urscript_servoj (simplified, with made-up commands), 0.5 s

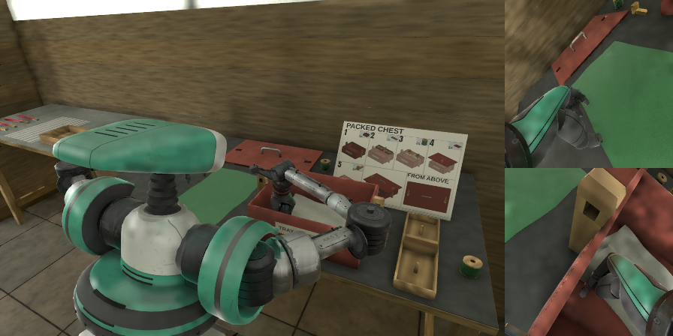R joints 100 39 -86 105 79 -80 65, 503 -54 822, -43 11 -90, 90 7 -42, 0, tips 11 62 114, 22 24 112, 6 50 66, -11 43 56, -22 42 51. L joints 105 75 -90 97 82 -54 12, 601 357 854, 0 0 -100, -97 22 0, 44, tips 15 -6 124, 15 -87 125, 6 -44 74, -10 -40 66, -21 -39 59. Torso joints 145. Base. Camera -276 -453 1499, 76 46 -47, 49 -87 -6
right: servoj([1.7473, 0.6859, -1.5058, 1.8239, 1.3810, -1.3907, 1.1378])
right: rq_move(255)
right: set_thumb([0.011, 0.062, 0.114])
right: set_index([0.022, 0.024, 0.112])
right: set_middle([0.006, 0.050, 0.066])
right: set_ring([-0.011, 0.043, 0.056])
right: set_little([-0.022, 0.042, 0.051])
left: servoj([1.8331, 1.3007, -1.5776, 1.6999, 1.4371, -0.9344, 0.2172])
left: rq_move(137)
left: set_thumb([0.015, -0.006, 0.124])
left: set_index([0.015, -0.087, 0.125])
left: set_middle([0.006, -0.044, 0.074])
left: set_ring([-0.010, -0.040, 0.066])
left: set_little([-0.021, -0.039, 0.059])
set_torso([0.145])
set_base([0.000, 0.000, 0.0000])

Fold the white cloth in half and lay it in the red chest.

right: servoj([1.7436, 0.6512, -1.5062, 1.7833, 1.3778, -1.3876, 1.1309])
right: set_thumb([0.019, 0.078, 0.105])
right: set_index([0.024, 0.013, 0.101])
right: set_middle([0.007, 0.047, 0.066])
left: servoj([1.8330, 1.2991, -1.5775, 1.6971, 1.4386, -0.9344, 0.2157])
left: set_index([0.016, -0.088, 0.125])
left: set_middle([0.006, -0.043, 0.074])
left: set_little([-0.022, -0.040, 0.059])
set_base([0.000, 0.000, 0.0001])
